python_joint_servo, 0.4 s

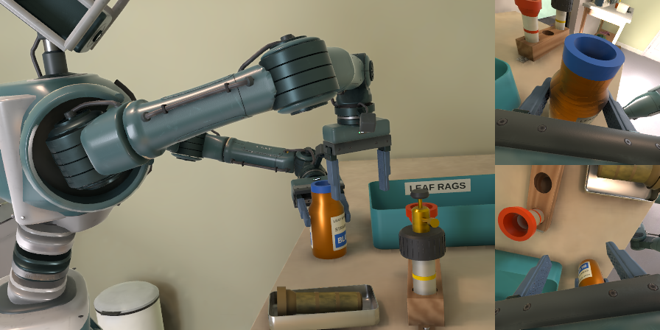R joints 107 33 -106 88 -76 84 -36, 509 -155 994, 0 0 -100, -100 3 0, 85. L joints 67 26 -83 63 -34 64 -93, 507 -8 900, -24 -91 -35, -97 25 1, 72. Torso joints 377. Base. Camera 15 -1061 1280, 30 93 -21, 94 -32 -11
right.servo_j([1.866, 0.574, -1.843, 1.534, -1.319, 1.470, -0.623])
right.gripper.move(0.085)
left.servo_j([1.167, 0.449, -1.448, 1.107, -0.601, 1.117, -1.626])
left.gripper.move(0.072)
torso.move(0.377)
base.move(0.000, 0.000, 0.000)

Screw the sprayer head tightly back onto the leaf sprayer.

right.servo_j([1.878, 0.781, -1.877, 1.546, -1.347, 1.496, -0.858])
left.servo_j([1.167, 0.449, -1.448, 1.106, -0.601, 1.117, -1.627])
left.gripper.move(0.062)
